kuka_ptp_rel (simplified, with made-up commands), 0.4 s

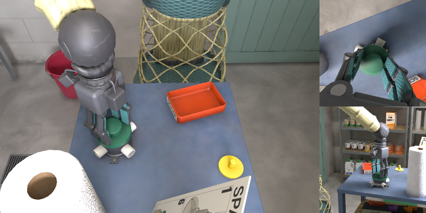R joints 135 30 26 105 127 52 165, 738 -245 81, 0 1 -100, -81 59 0, 57. Torso joints 416. Camera 1082 -141 555, -64 1 -77, 3 100 0

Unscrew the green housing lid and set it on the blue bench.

PTP_REL {A1 -1.91, A2 2.97, A3 3.96, A4 0.12, A5 -4.44, A6 3.15, A7 -20.93}
GRIP(16.9)
